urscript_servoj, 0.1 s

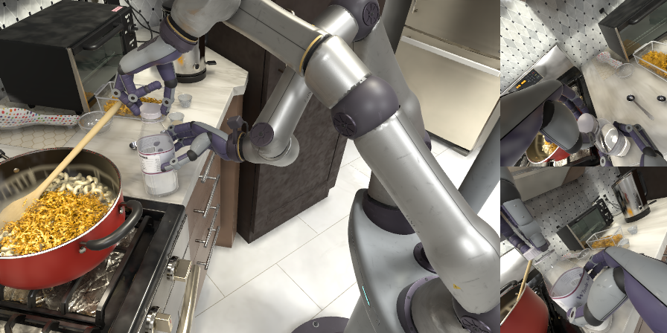R joints -31 36 114 62 -64 31, 592 -104 89, 88 33 -35, 35 -94 1, 62, tips 17 9 137, 26 88 138, 5 87 138, -15 85 134. L joints -45 56 38 -41 74 44, 606 -99 207, 1 3 -100, -100 3 -1, 34, tips 16 -25 137, 25 -76 137, 6 -76 137, -11 -28 70. Camera 432 521 579, -3 -77 -64, -100 0 6
servoj([-0.5400, 0.6216, 1.9958, 1.0735, -1.1257, 0.5463]) # right
rq_move(106) # right
set_thumb([0.017, 0.009, 0.137]) # right
set_index([0.026, 0.088, 0.138]) # right
set_middle([0.005, 0.087, 0.138]) # right
set_ring([-0.015, 0.085, 0.134]) # right
servoj([-0.7895, 0.9793, 0.6587, -0.7128, 1.2874, 0.7595]) # left
rq_move(173) # left
set_thumb([0.016, -0.025, 0.137]) # left
set_index([0.025, -0.076, 0.137]) # left
set_middle([0.006, -0.076, 0.137]) # left
set_ring([-0.011, -0.028, 0.070]) # left

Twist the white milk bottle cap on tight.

servoj([-0.5404, 0.6227, 1.9964, 1.0723, -1.1275, 0.5469]) # right
rq_move(140) # right
set_thumb([0.016, 0.014, 0.137]) # right
set_index([0.027, 0.085, 0.138]) # right
set_middle([0.005, 0.084, 0.137]) # right
set_ring([-0.015, 0.082, 0.133]) # right
servoj([-0.7891, 0.8977, 0.8502, -0.7551, 1.1718, 0.8547]) # left
rq_move(208) # left
set_thumb([0.018, -0.046, 0.132]) # left
set_index([0.025, -0.067, 0.135]) # left
set_middle([0.005, -0.065, 0.134]) # left
set_ring([-0.011, -0.028, 0.071]) # left
